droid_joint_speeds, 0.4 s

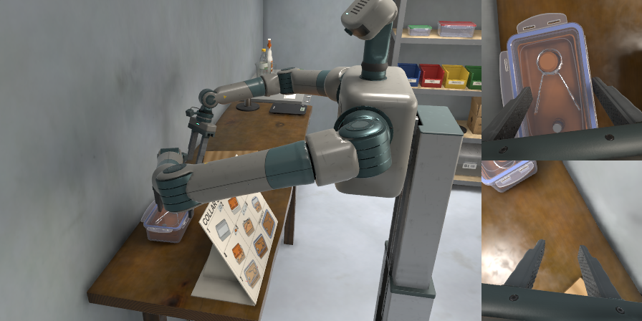R joints 70 55 -80 86 -93 65 -23, 692 -362 130, 21 26 -94, 78 -62 0, 56. L joints 76 14 -97 80 -103 58 -20, 667 -65 75, 13 -31 -94, -99 -4 -13, 101. Torso joints 910. Base. Camera 142 1137 907, 21 -87 -44, -97 -22 -2

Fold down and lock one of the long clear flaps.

[0.00, 0.00, 0.00, 0.01, 0.00, 0.00, 0.01, 0.57, 0.04, 0.03, 0.01, 0.08, 0.00, 0.03, 0.05, 0.22, 0.000, 0.000, 0.000, 0.000]
